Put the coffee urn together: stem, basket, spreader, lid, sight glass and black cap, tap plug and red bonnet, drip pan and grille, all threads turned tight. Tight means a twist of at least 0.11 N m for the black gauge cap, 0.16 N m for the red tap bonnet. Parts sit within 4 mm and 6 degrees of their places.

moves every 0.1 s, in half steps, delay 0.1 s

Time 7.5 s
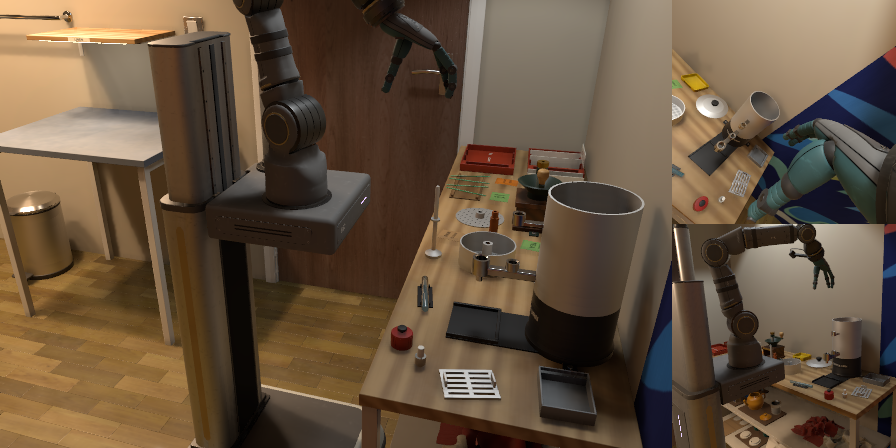C525 R530549476500600500595500470081t513490603i520589604m506590605e461515545

R538520494t500511501i500486501m500489500
R570538491t500512501i500487501m500488500
R598552488500502500500t500512500i500489500m500488500
R618566491t500511500i500489500m500488500
R629574494500504500500t500512500i500490500m500488500
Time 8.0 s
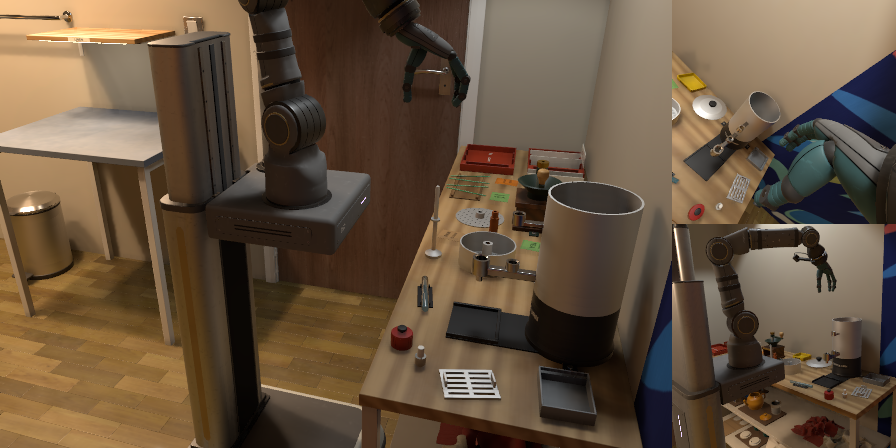C525 R538553475500600500595500469060t513502605i520573606m505576605e465514542

R630582506500506500500t500512500i500489500m500488500
R627586519499508498500t500511500i500495500m500493500
R615592543499510498500t500503500i500495500m500495500
R602594564499514498500t500503500m500496500
R583594585499516498500t500503499i500496499m500497499
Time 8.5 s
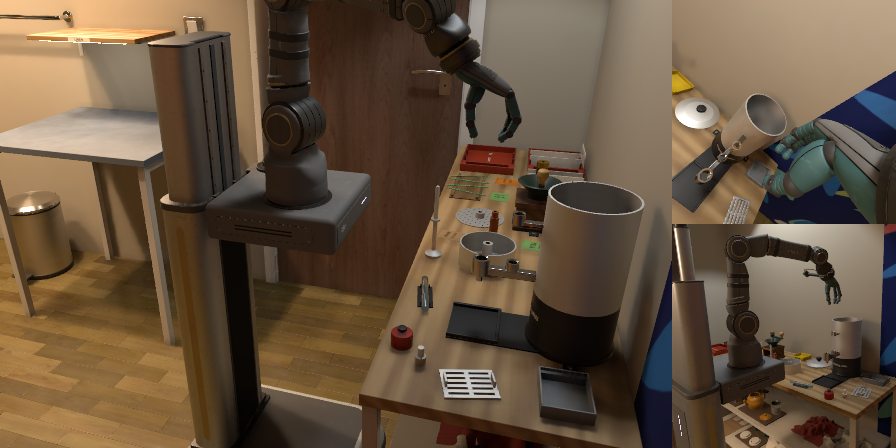C525 R562568477499600500594501466031t513518605i520561606m505561605e478513534

R566592605499518498500t501515497i499492498m500493498
R546588618499520498500t500502500i500499500m500499500
R532584626499522498500t500498501i501503501m500501501
R517580632500522500500i501504501
R506574637500522500500
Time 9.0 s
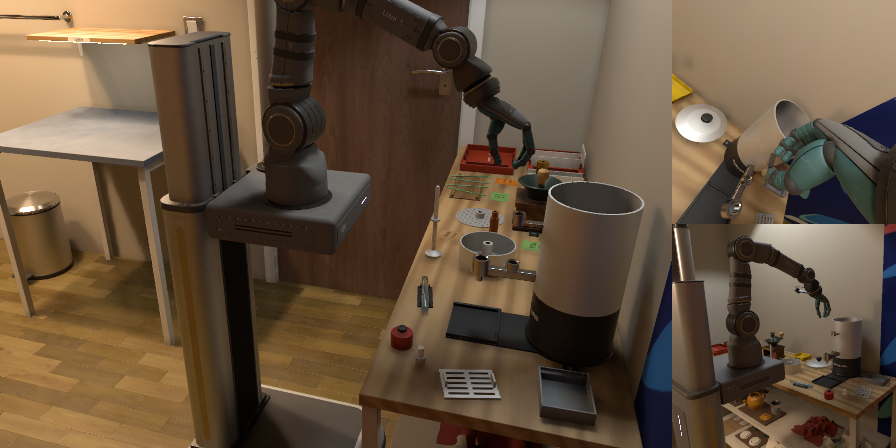C525 R574588498500600500588500453023t513522604i520557605m505558605e482513535

R492568639502522499500
R482562640501522498500
R469556639501522498500
R460550637499520498500
R450546636499520498500
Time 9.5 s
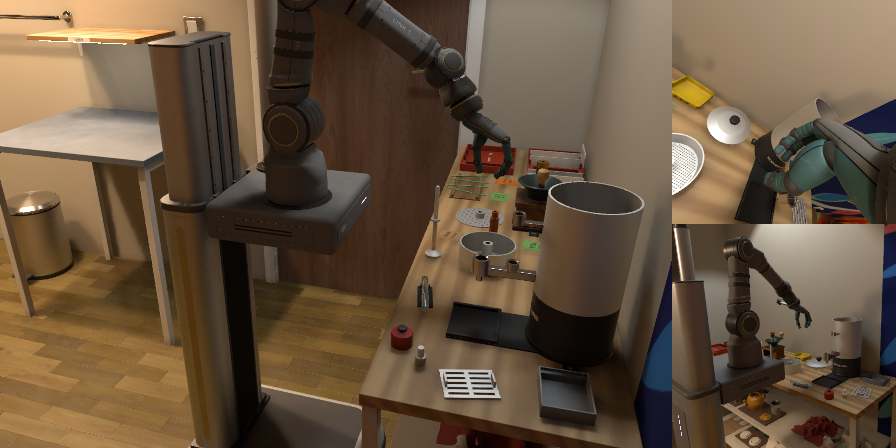C525 R572599522499600500582501443025t513521605i520558606m505558605e482513538

R443542634500520500500
R436542631502520499500
R434542625502520499500
R440540609502520499500
R451538588500518500500
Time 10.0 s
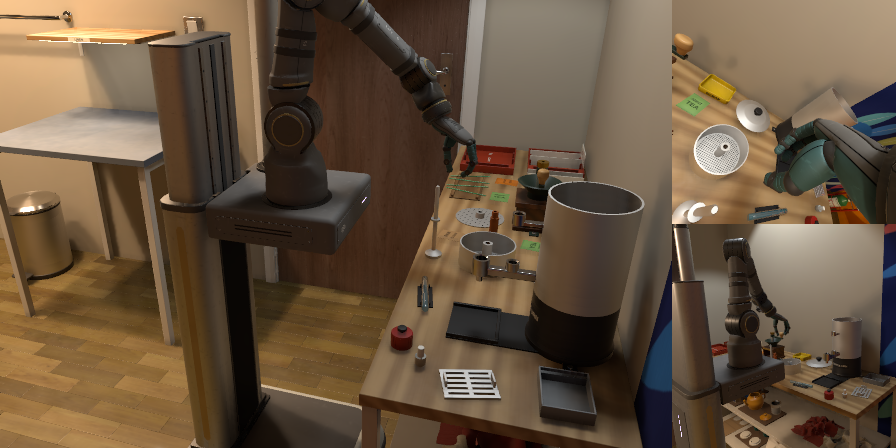C525 R561609551500600500573500432025t513521605i520558606m505558605e484514541

R467534554
R483530529
R492522510502504501500
R499516502
hold
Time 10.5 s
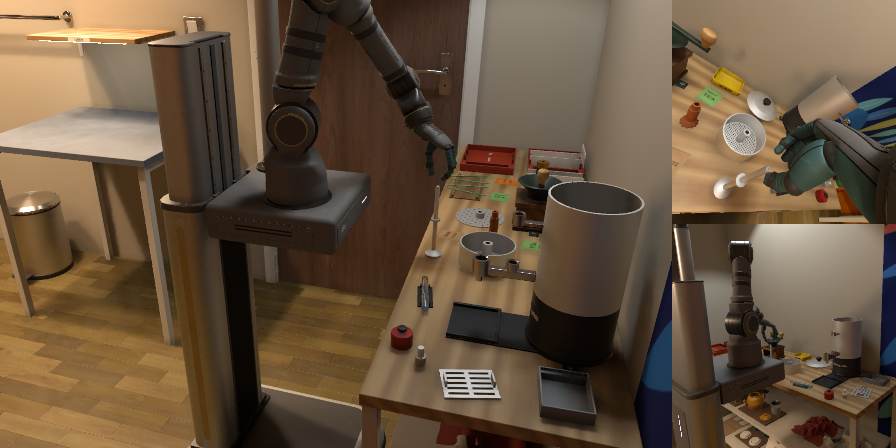C525 R555615560500600500568500427025t513521605i520558606m505558605e490515541

R501504498500500500500
hold
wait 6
R501500496
hold
hold
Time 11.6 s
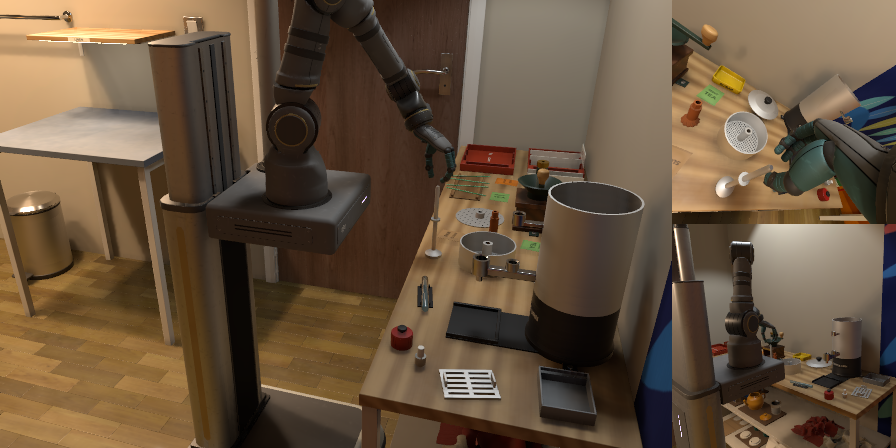C525 R555616560500600500568500427025t513521605i520558606m505558605e491515541

hold
hold
R501508496
R500518492
R502532491
R500542494t500501500i500498500m500498500
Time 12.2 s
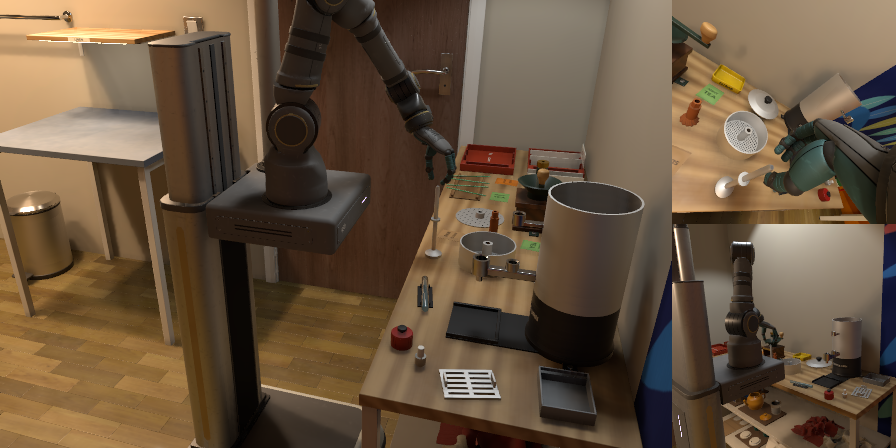C525 R555617559500600500568500427025t513521605i520558606m505558605e492515541

R501540496
R501532498
R499520498
hold
hold
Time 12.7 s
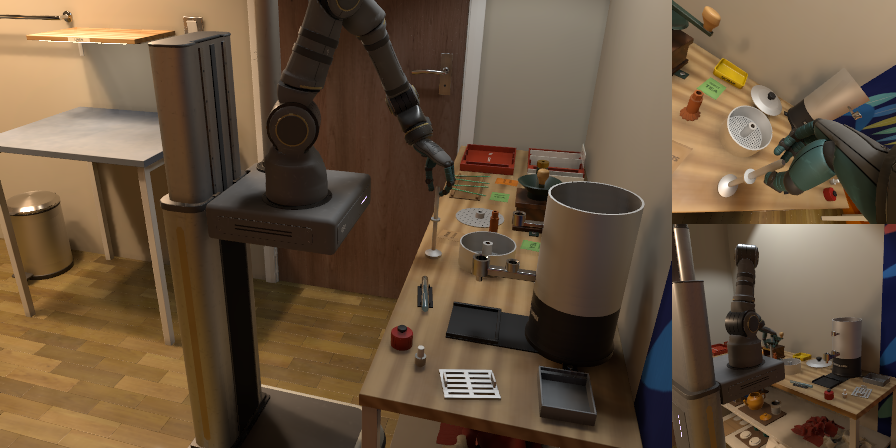C525 R555623559500600500568500427022t513521605i520556606m505556605e498517541

Rt500504500i500496500m500497500
Rt500506500i500494500m500495500
Ri500494500m500495500
Rt500506500i500494500m500495500
Rt500505500i500494500m500495500
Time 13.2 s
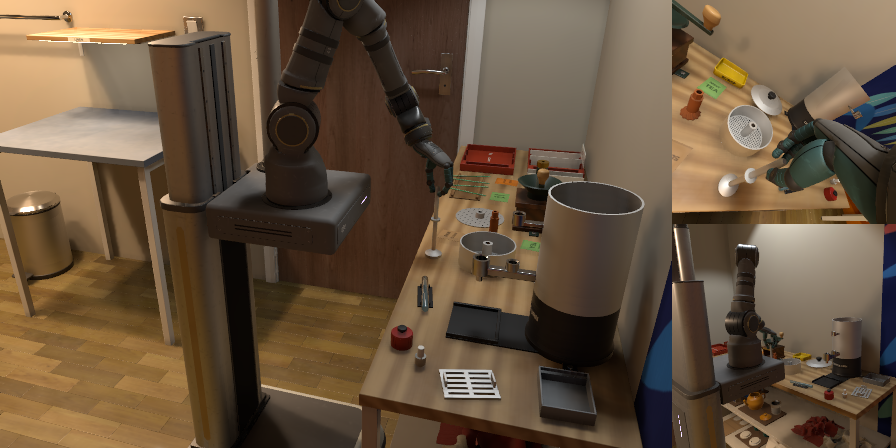C525 R555624559500600500568500427012t513527605i520551606m505552605e498517541

Rt500505500i500494500m500495500
Rt500506500i500494500m500494500
Rt500502499i499497499m500499499
Rt500506497i499497498m500498498
Rt500509496i499497498m500497497
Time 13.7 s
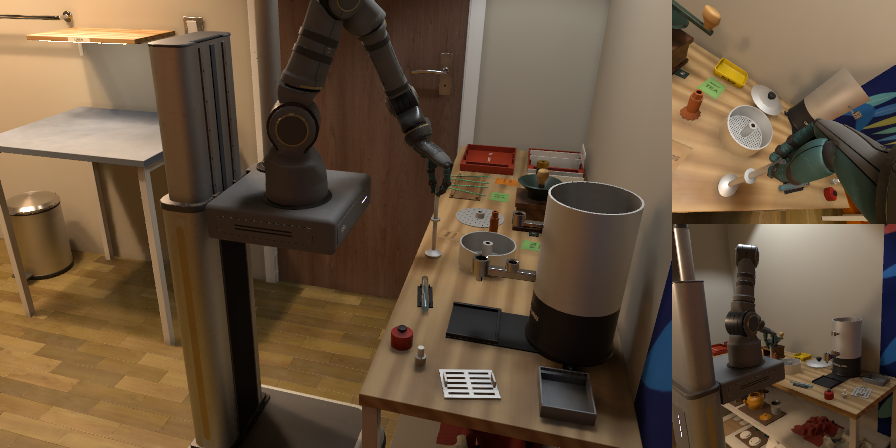C525 R555624559500600500568500427003t513530605i520545606m506547606e498517541

hold
R501498498t501508498i499496499m499496499
R501494498
R503478497m499495498
R504458493
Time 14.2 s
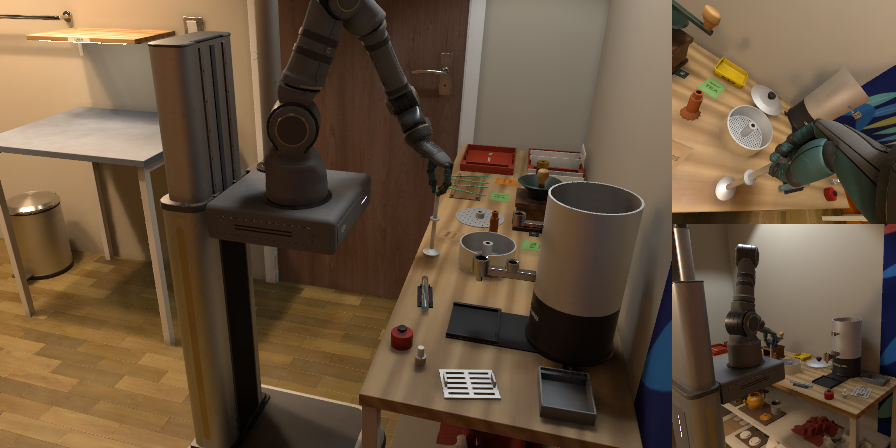C525 R555623559500600500568500427001t513532604i520545606m505548606e498517541

R513428478502498499500
R521404461500494500500
R532388442500492500500
R540382427500492500500
R545382415500492500500
